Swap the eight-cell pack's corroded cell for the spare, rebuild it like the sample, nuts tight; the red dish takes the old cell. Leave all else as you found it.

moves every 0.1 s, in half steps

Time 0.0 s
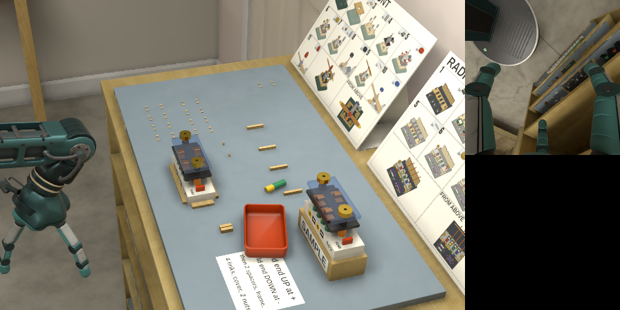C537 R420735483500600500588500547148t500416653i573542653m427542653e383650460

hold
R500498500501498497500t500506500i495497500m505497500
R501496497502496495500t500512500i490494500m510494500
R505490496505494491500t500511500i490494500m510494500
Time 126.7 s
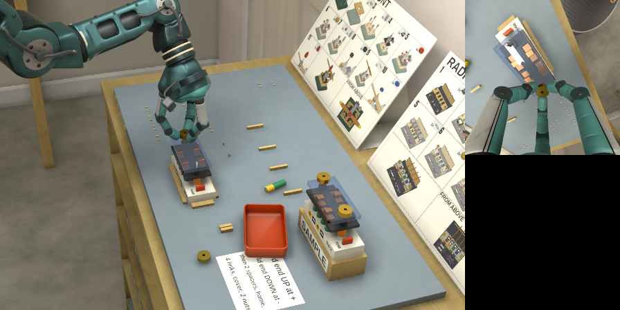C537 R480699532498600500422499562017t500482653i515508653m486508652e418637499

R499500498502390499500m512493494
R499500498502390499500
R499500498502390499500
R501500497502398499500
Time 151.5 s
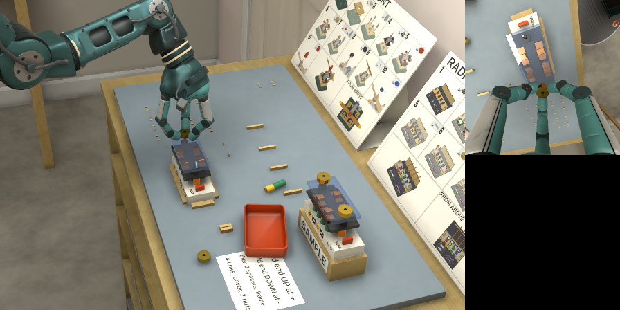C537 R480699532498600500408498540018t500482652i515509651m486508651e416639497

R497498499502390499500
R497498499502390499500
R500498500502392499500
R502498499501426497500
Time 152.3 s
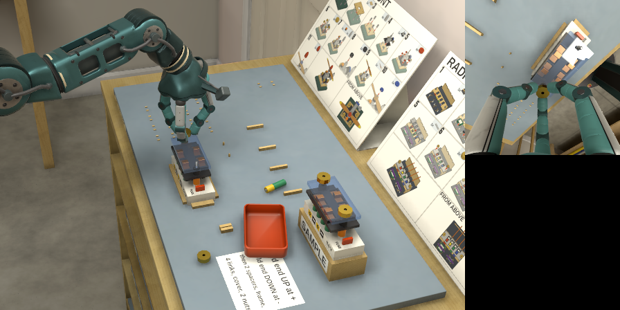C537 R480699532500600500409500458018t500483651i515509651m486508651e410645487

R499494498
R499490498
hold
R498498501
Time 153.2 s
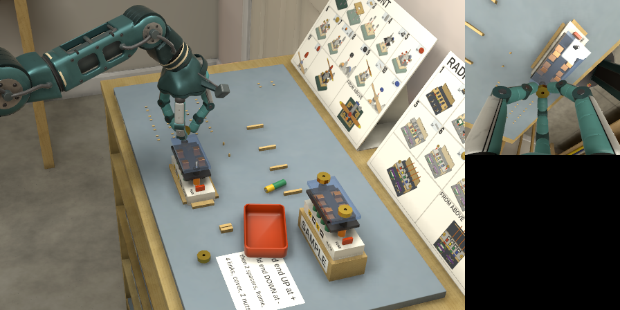C537 R480697532500600500409500458018t500483651i515509651m486508651e410645487

R502484484500508500500
R504484465500514500500
R507486447498518501500
R510492425498520501500
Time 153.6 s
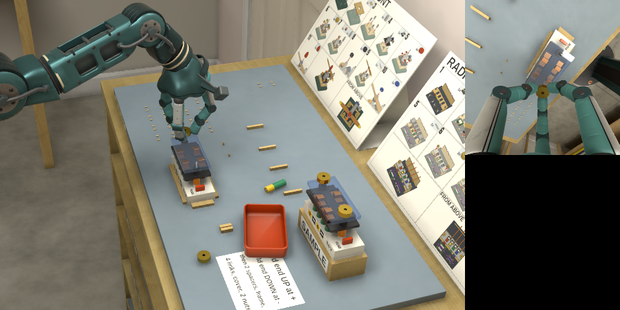C537 R481694525500600500406500467018t500483651i515509651m486508651e409646484

R513500411500520500500
R512510400500520500500
R513518398500520500500
R514530399500520500500
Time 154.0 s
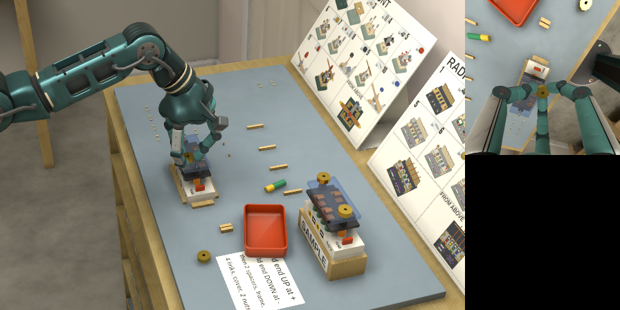C537 R484695504500600500402500482018t500483651i515509651m486508651e406648477

R513540407498520501500
R510550419497520499500
R508558435499518498500
R505556456500514500500
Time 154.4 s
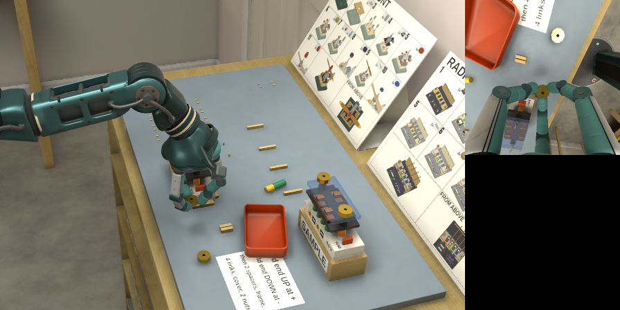C537 R486706486499600500400499496018t500483651i515509651m486508651e404649472

R504548474500512500500
R503538488499508498500i489492494
R502528495
R499518498
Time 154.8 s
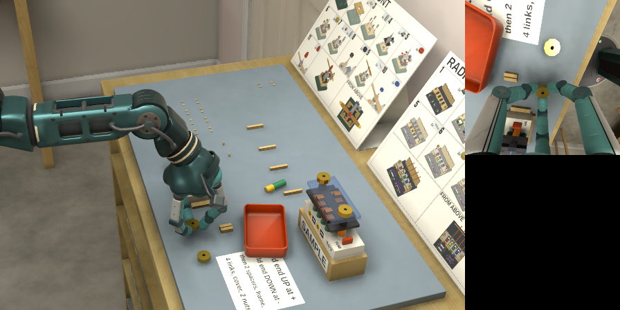C537 R486715482499600500400499502018t500483651i515509651m486508651e404649471

R500512500500502500500
Ri489492494
Ri489492494
Ri489492494
Ri489492494
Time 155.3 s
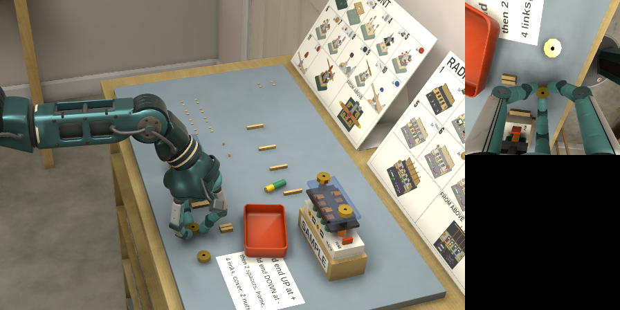C537 R486716482499600500400499503018t500483651i515509651m486508651e405649471

Rt500506497i491494495m507496497
Rt500502499i497498499m502499499
Rt500499500i501500500m499500500
Rt500499500i501501500
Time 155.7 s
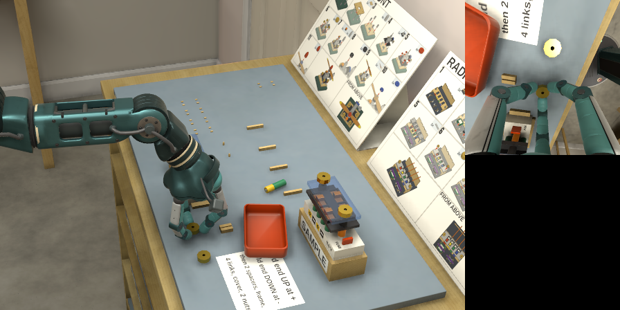C537 R486716482499600500400499503021t500481652i516509652m484509651e405649471

Rt500498500i502501500m499501500
R500496500t500498500i502501500m498501500
R500494500t500494500i505503500m495503500
R500490500t500489500i510506500m489506500
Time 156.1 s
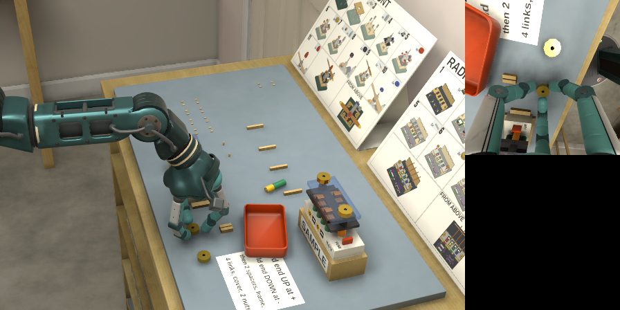C537 R486715482499600500400499503029t500476652i520511652m481511651e405649471

R500484500t500484501i514508501m485509501
R499472503500504500500t500482501i516509501m483510501
R499462507500510500500t500482501i517510501m483510501
R499452518500516500500t500485500i514508500m486508500
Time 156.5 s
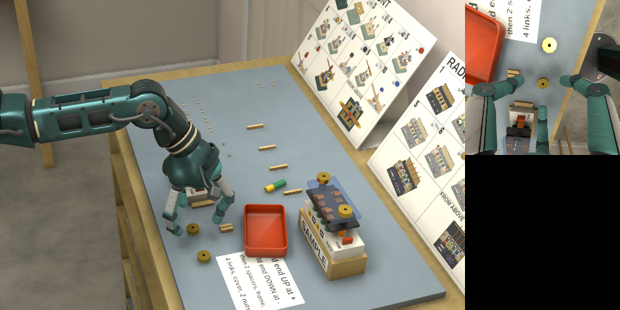C537 R486709483500600500400500508074t500454653i539522653m461522653e404649471

R501444530500520500500m491505500
R502440548498526501500
R501444565498532501500
R501454581500534500500
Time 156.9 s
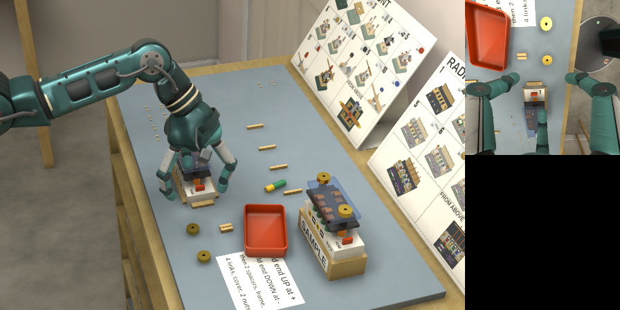C537 R486696495500600500404500528087t500448653i545526652m455526652e407648476

R501468590500534500500
R502484591500534500500
R500498588500536500500
R499510575500534500500
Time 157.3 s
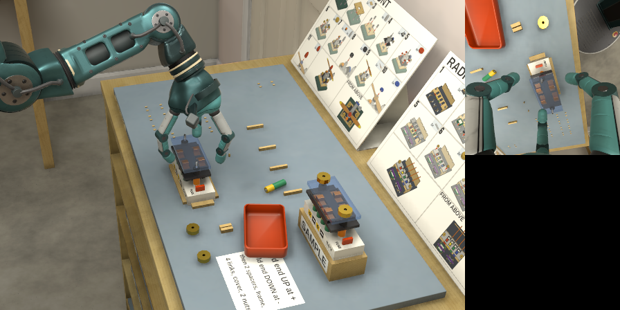C537 R486694514500600500415501552087t500448653i545526652m455526652e415643487

R501518561500532500500
R501522541500528500500
R500522524500522500500
R499514512500512500500
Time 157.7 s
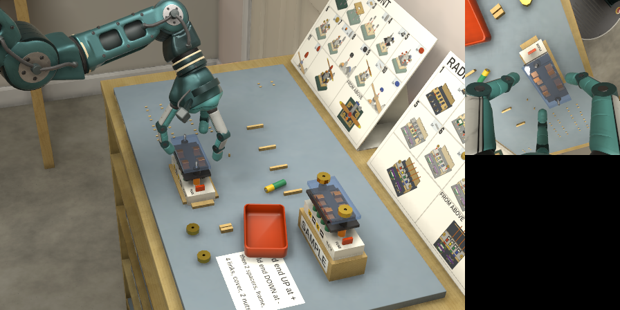C537 R486698522500600499426501567087t500448653i545526652m455526652e420638495

hold
hold
hold
R500502500
R500506500503498501500
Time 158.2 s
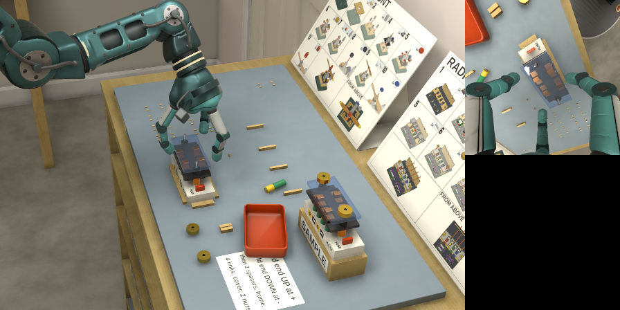C537 R486699522500600499426501567087t500448653i545526652m455526652e420637496

R500512500
R500516500
R500520500
R498524501502498499500
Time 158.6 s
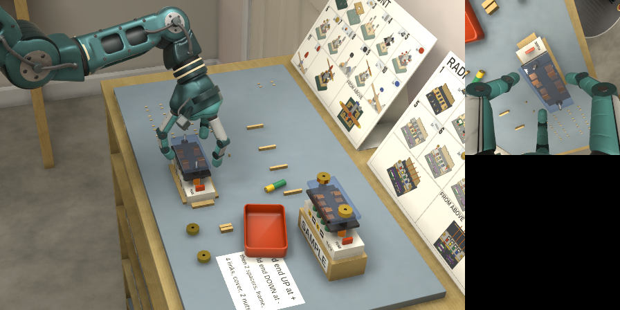C537 R486703522500600500426500567087t500448653i545526652m455526652e420637495

R498524501
R500522500500500500500
R502516499
R500512500
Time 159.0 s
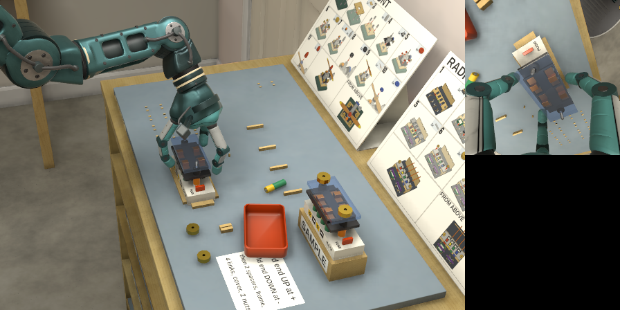C537 R486707522500600501425499566087t500448653i545526652m455526652e420637496

R500506500
hold
R500500500
hold
Rt500503500i498499500m502499500
Rt500508500i493496500m507496500
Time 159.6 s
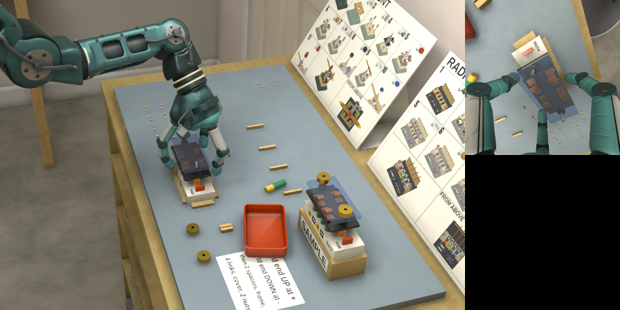C537 R486707522500600501425500566085t500450653i544525652m456525652e421637496

Rt500504500i497498500m503498500
Rt500504499i494496499m506496499
Rt500502500i498499500m502499500
Rt500505500i496498500m504498500
Rt500505500i500500501m504498500
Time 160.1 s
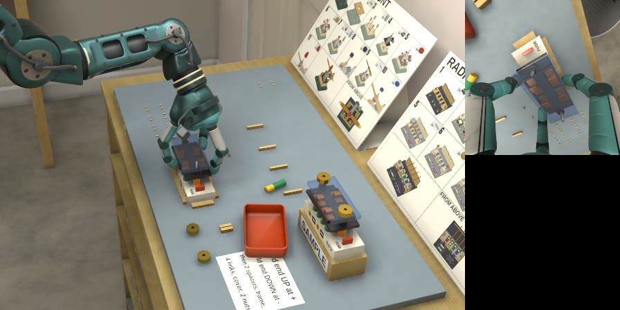C537 R486707522500600501425500566073t500456653i539523652m461522652e421637496

Rt500501500
Rt500504499i492495498m506497499
Rt500509498i485492497m511493498
Rt500513497i481489495m516491496
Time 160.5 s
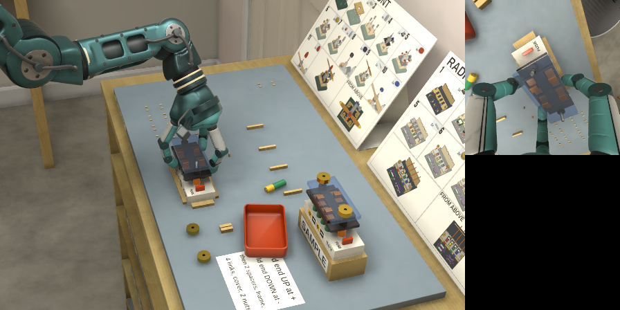C537 R486707522500600501425500566067t500459652i539522652m465520652e421637496

hold
Rt500512497i479488494m515491495
Rt500510498i480489495m513492496
R498496501t500507498i482490496m511494497
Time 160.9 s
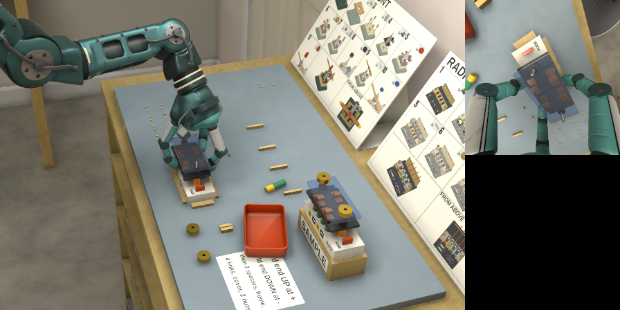C537 R486707522500600501425499567062t500464651i539523652m468519652e421637496

R498490501t500504499i485491497m508496498
R499484498t500502500i488493498m505498499
R499478498t500501500i490494498m503499499
R499472498t500501500i490495498m503500499
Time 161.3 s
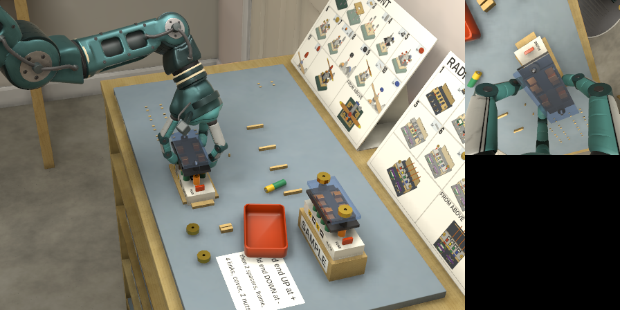C537 R486704522500600501425500566064t500463652i539523653m467519652e420638495

R498468501t500501500m504500500
R500466500t500503500i488493498m507498499
R500470500t500505499i485492497m509497498
R500476500t500504499i487493497m508498498
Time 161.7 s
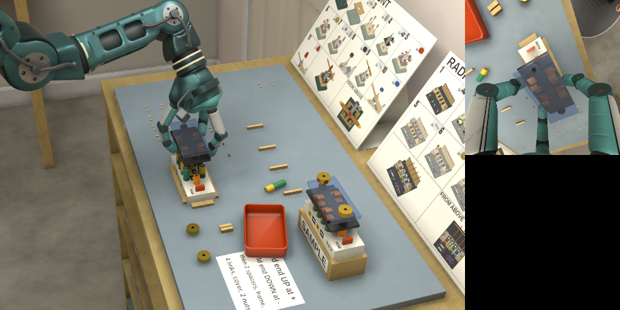C537 R486697522500600501425500566064t500463652i539523653m467519652e420638495

R500486500t500502499i489494498m505500499
Rt500500499i491495499m503501500
Rt500499500i492496499m502502500
Rt500501500i490495498m504500499
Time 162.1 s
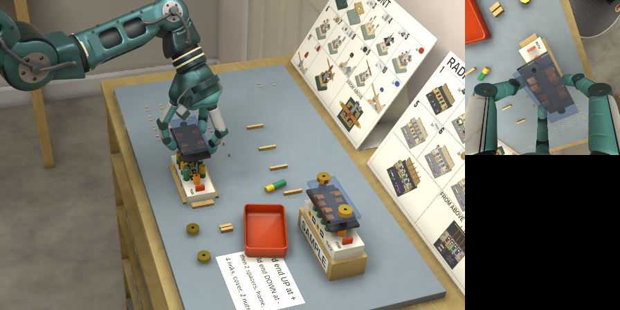C537 R486696522500600501425500566065t500462652i540523653m466519652e420638495

Rt500506499i484491496m510498498
R500496496t500511498i478488494m516494496
R500492491t500509498i480489495m514495496
R503490477t500505499i484491497m510498498
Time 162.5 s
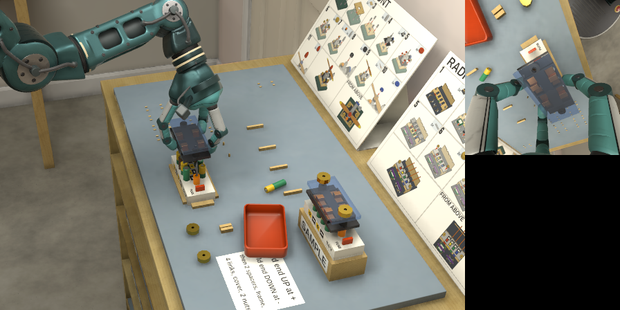C537 R486695521500600501425500566062t500464652i539523653m469518652e419638494

R504490461t500502499i487493497m506501498
R507492442499500503500t501500500i489494498m503502500
R509494428t500499500i490495498m502502500
R510500419t500499500i492496499m501502500
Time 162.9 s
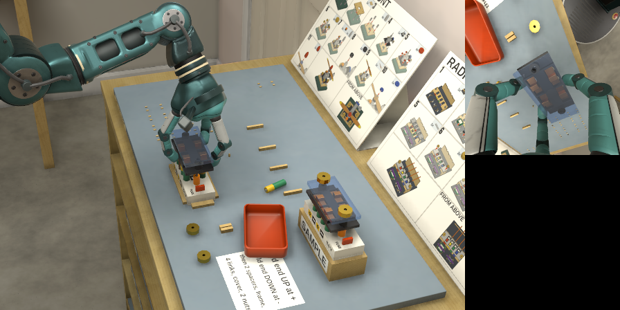C537 R488694508499600500425499566065t500462652i540523653m467519652e418641489

R510508414t500499500i492496499m501502500
R512514414t500501500i491496499m502501500
R511520416t500504499i485493497m507499498
R510530421498500501500t500507498i482491495m511497497
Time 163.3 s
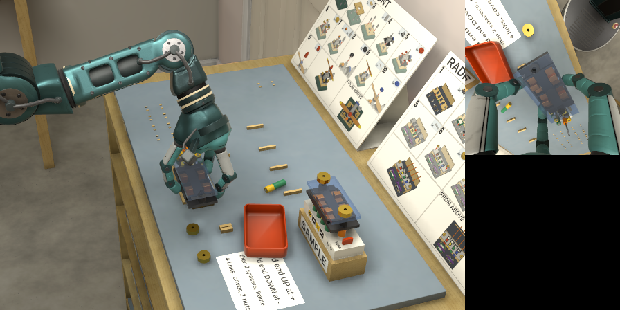C537 R491698489499600500425499566064t500462652i539523653m467519652e416644480

R509538428t500505499i485492497m509498498
R508546439t500503499i487493497m506500499
R505548452500500500500t500502500i488494498m504501500
R503544468t500501500i489495498m503502500
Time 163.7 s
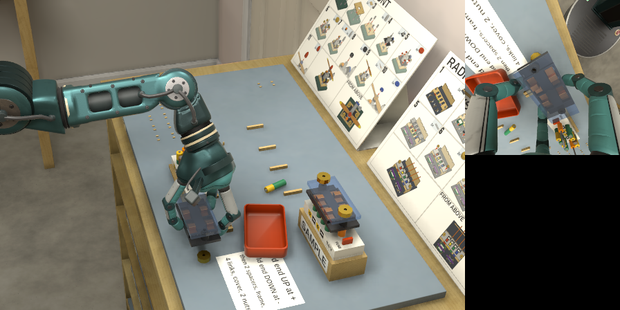C537 R492708477498600500425498566064t500463652i539523653m467519652e416645475

R501538482t501500500i490495498m503502500
R501530493i490496498m503501500
R502522499i491496499m503501500
R502514499t500502500i489495498m505500499
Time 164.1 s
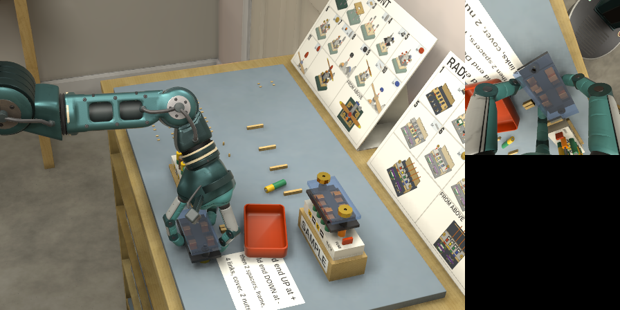C537 R492714475498600500425498566065t500462652i540523653m467519652e416644474

R500508500t500503499i488494497m506500498
Ri488494497m506500498
Rt500501500i489495498m504501500
Rt500502500i488494498m505501500
Rt500505499i483491496m509499498
R500502500t500504499i488494498m507499499
Rt500501500i496498500m502500500
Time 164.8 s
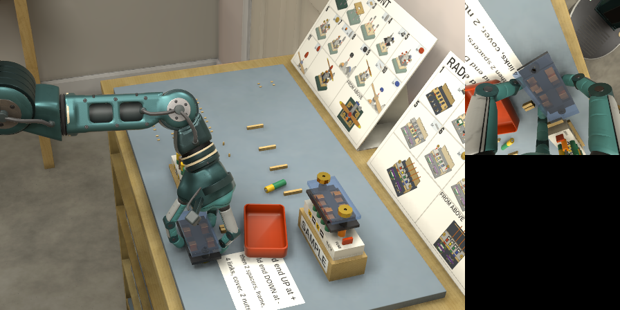C537 R492715475498600500425499566063t500463652i540523653m468519652e417644474

Rt500499500i501500500m499501500
Rt500498500i501501500m498501500
R500500500t500497500i501501500m498501500
R500496500t500496500i501501500m497502500
R500492500t500492500i504503500m493504500
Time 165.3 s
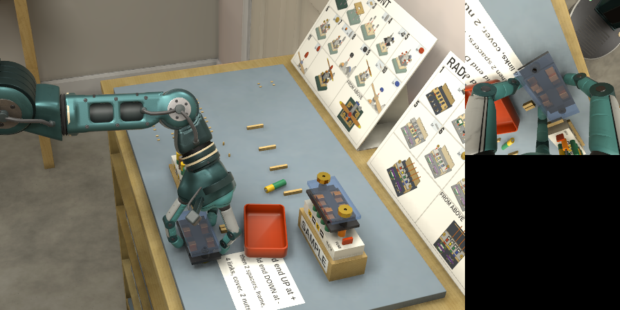C537 R492714475498600500425499566071t500459652i542524653m465520652e417644474

R498486501t500489500i507504499m490506500
R498476501i505503500
R500466500i502501500
R500462500i498499500
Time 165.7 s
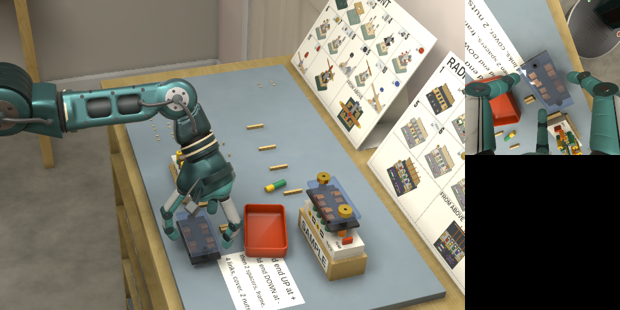C537 R492709475498600500425499566088t500449652i548527653m456525652e416645474

R500464500i497498500
R500470500
R500482500
hold
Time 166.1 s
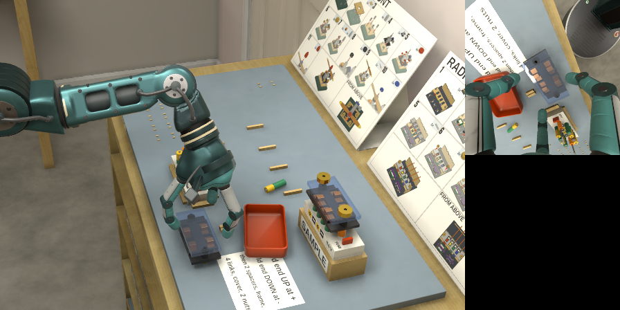C537 R492703475498600500425499566086t500449652i545526653m456526652e415645474

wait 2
Rt500508501i494496500m505497501
Rt500504503i496498502m503498502
Rt500509501i496498502m503498502
Rt500516496i496498501m504498501
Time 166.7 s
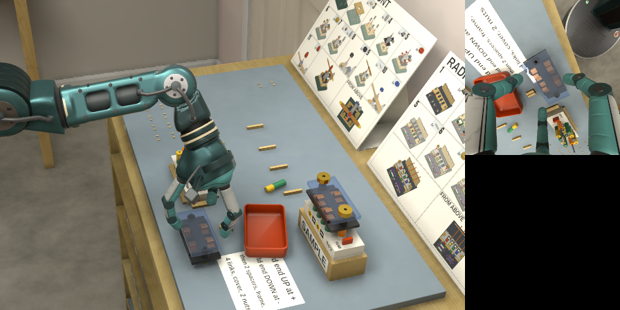C537 R492703475498600500425498566077t500455654i541524654m459524654e415645474

Rt500516497i494497501m505497501
Rt500515495i494496500m505497500
Rt500515494i494496500m506497500
Rt500514494i494496500m506497500
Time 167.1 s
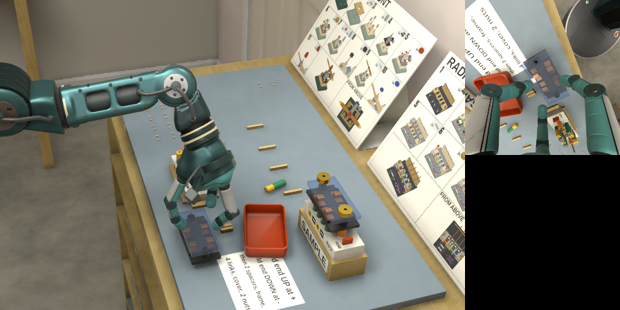C537 R492703475498600500425499566053t500476648i535520655m464521654e415645474

Rt500513494i494496500m505497500
Rt500511495i494496500m505497500
Rt500510495i494496499m506497500
Rt500509496i494496499m506497500
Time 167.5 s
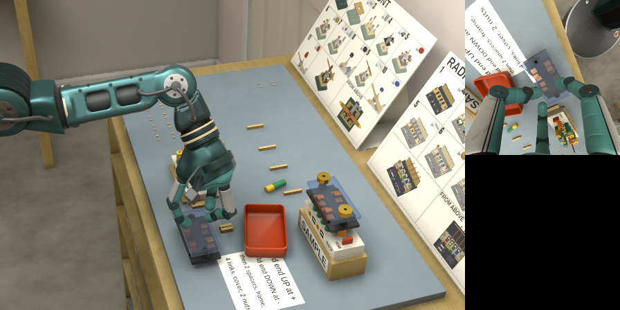C537 R492703475498600500425499566032t500492641i527516654m471517654e415645474

Rt500515491i490494498m511494498
R501496502503504501500t500515491m510494498
R500492504505508502500t500514491
R499486507509514505500t500513491
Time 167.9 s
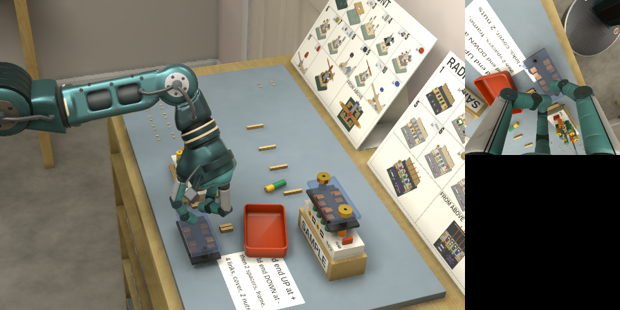C537 R492703476497600502427497568018t500509631i518510653m481511653e416645474

R497480512513518505500t500512490
R494476525518524505500t500512482
R489478534519528507500t500511485
R485480544521530508500t500507489
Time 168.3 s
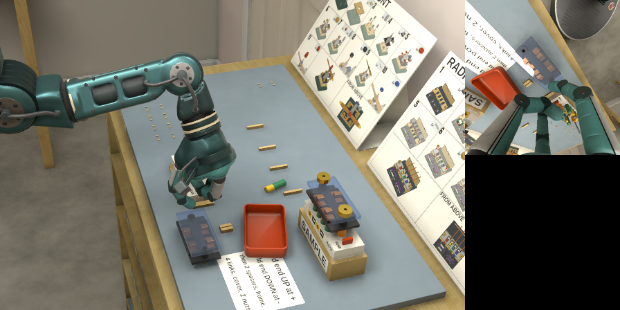C537 R491698481495599514440485579027t500525613i517510653m483510652e418643474

R483482554521530508500t500503493
R481488561521528508500t500501495
R479492564521528508500t500500496
R477496567522530510500t500500496
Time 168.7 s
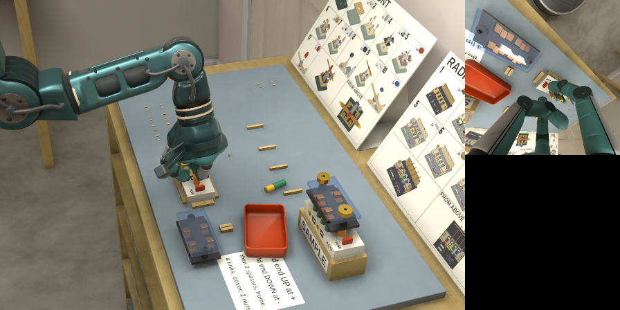C537 R487695492494595529457471586029t500528606i517510652m483510652e419643476

R477500567522530510500t500500497
R479506564521530508500
R480510562521528508500
R482514557523530507500
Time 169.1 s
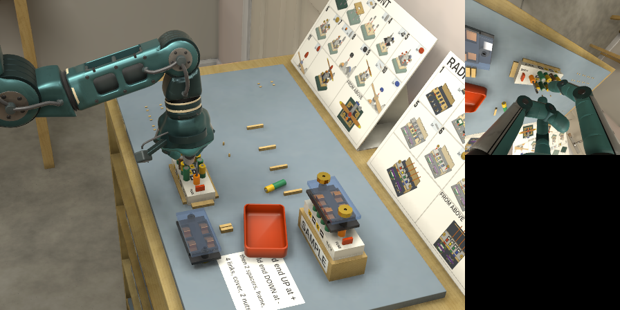C537 R482696509497588547482454587029t500528602i517510652m483510652e417644478

R485516549523530507500t500500501
R487520539521528508500t500501502
R489522529519526507500
R493520519516522506500t500501502
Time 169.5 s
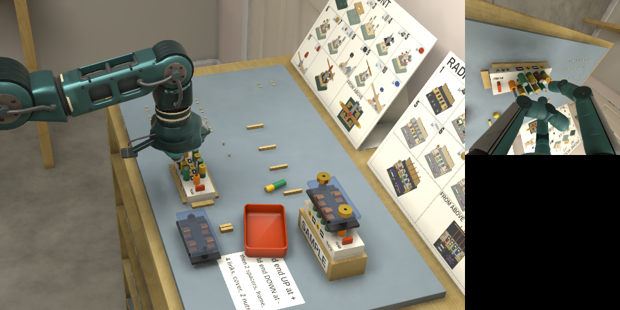C537 R479700518504580560503440580029t500529604i517510652m483510652e414645478

R496516511512518503500t500501502
R497510503507510501500t500500502
hold
hold
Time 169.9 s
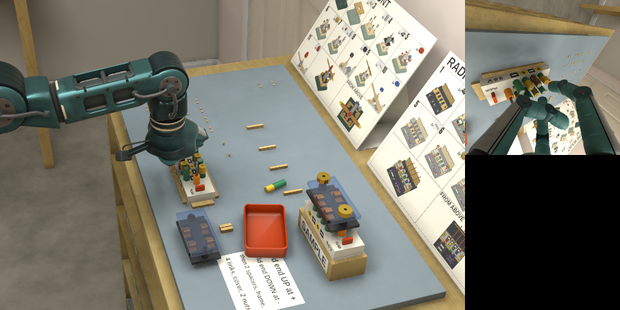C537 R479702520509577564510436576030t500529607i517510652m483510652e412646477

hold
R500502500
R500504500
R500508500
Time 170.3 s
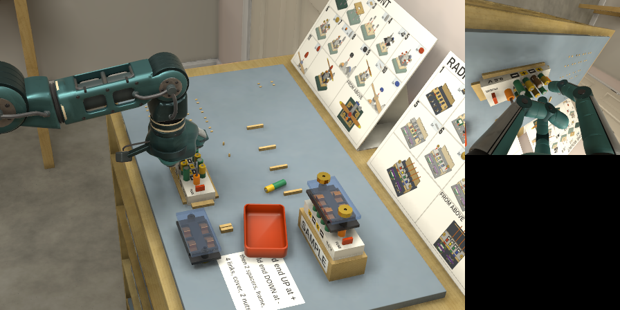C537 R479703520508577564510436576030t500529607i517510652m483510652e412646477

R500510500
R500514500
R500516500
R500514500
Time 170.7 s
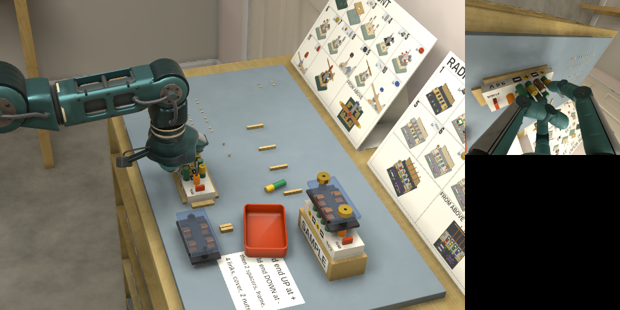C537 R479706520508577564510436576030t500529607i517510652m483510652e413646477

R500512500
R500510500
R500508500
R500506500
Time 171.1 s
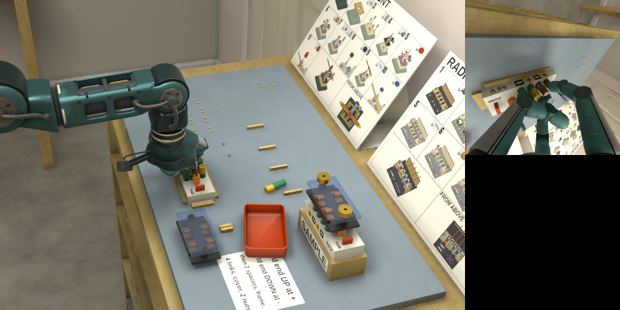C537 R479708520508577564510436576030t500529607i517510652m483510652e413646477

hold
hold
hold
Ri493496501m507496501
Ri491495499m509495499
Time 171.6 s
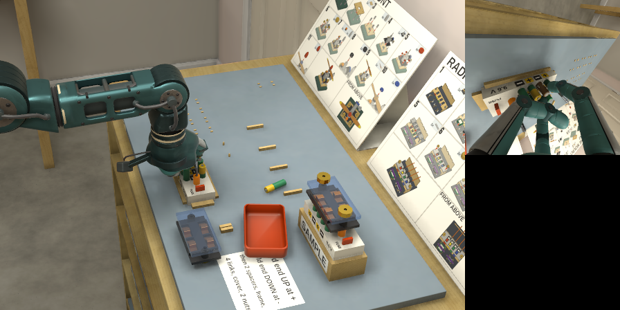C537 R479708520508577564510436576025t500529607i515508653m485508653e413646477

Ri490494497m510494497
Ri487493494m512493495
Ri487492493m513493494
hold
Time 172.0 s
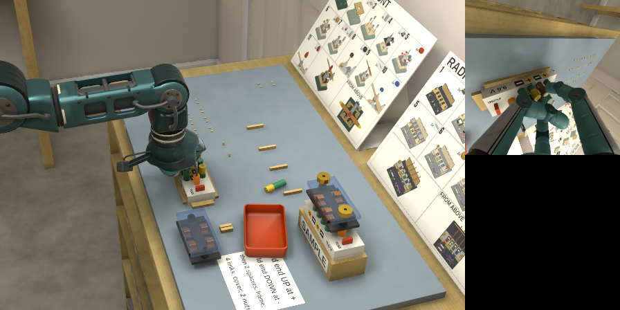C537 R479708520508577564510436576022t500529607i512507653m488507653e413646477

hold
hold
Rt500500498
hold
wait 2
